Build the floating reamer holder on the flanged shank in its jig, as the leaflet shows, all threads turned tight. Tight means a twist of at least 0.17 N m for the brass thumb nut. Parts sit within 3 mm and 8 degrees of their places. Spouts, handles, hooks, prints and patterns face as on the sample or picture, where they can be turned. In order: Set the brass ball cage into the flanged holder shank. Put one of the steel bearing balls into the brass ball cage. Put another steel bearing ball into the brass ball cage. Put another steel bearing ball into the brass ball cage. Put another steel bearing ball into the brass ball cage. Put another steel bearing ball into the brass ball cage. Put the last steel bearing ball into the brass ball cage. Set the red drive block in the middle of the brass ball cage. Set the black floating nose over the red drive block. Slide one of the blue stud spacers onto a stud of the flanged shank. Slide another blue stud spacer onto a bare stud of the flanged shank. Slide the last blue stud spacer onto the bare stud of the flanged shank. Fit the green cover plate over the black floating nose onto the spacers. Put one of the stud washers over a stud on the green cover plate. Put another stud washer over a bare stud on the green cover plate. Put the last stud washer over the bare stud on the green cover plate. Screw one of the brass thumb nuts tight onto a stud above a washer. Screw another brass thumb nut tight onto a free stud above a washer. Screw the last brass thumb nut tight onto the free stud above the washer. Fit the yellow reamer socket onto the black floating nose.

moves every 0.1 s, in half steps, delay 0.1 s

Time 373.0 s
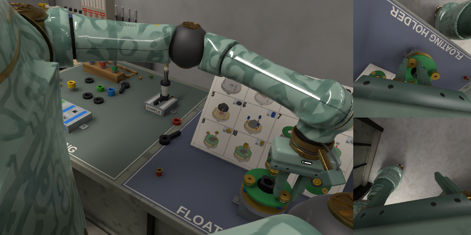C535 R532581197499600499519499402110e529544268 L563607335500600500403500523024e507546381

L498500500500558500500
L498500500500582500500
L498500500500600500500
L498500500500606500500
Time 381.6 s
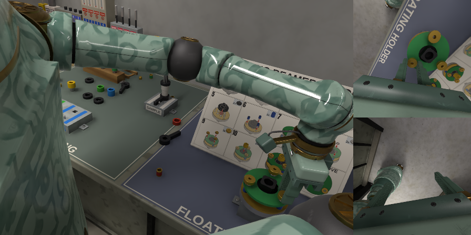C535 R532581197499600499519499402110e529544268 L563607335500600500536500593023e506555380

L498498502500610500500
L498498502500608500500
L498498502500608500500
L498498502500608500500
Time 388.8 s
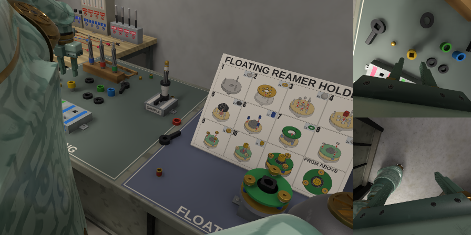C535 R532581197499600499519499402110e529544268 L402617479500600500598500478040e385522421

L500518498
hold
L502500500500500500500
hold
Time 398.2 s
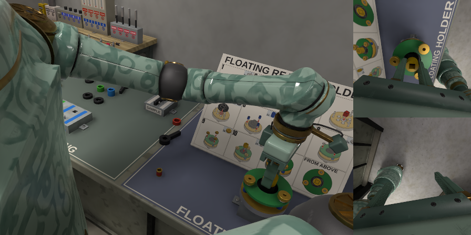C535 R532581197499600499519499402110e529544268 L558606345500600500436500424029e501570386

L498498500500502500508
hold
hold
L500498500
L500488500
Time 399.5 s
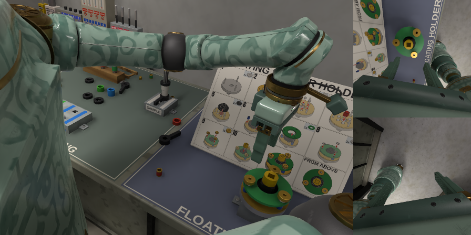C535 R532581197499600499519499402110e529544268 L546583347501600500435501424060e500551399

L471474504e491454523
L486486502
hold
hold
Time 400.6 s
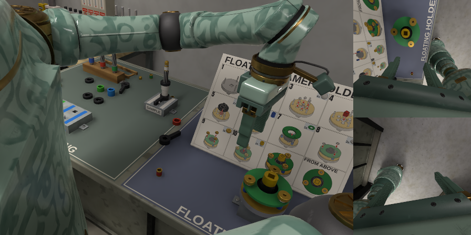C535 R532581197499600499519499402110e529544268 L541579348500600500435500424060e498545402

done
